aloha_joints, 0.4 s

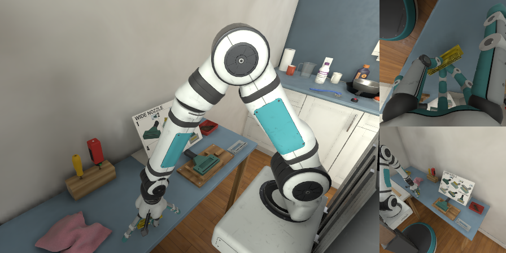R joints -36 31 130 -36 15 86, 419 214 57, 18 -5 -98, 94 -27 19, 10, tips 0 -13 147, 105 -34 136, 7 11 146, -7 11 146, -103 -33 137. Torso joints 685. Base. Camera 49 496 753, 52 -67 -53, -75 -65 8
[-0.625, 0.543, 2.266, -0.627, 0.256, 1.510, 0.06, 0.000, -0.013, 0.147, 0.105, -0.034, 0.136, 0.007, 0.011, 0.146, -0.007, 0.011, 0.146, -0.103, -0.033, 0.137, 0.685, 0.000, 0.000, 0.000]

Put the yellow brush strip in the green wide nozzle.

[-0.439, 0.390, 2.305, -0.238, 0.330, 0.893, 0.00, 0.000, -0.002, 0.140, 0.095, -0.031, 0.142, 0.003, 0.003, 0.141, -0.003, 0.003, 0.141, -0.093, -0.030, 0.143, 0.685, 0.000, 0.000, 0.000]
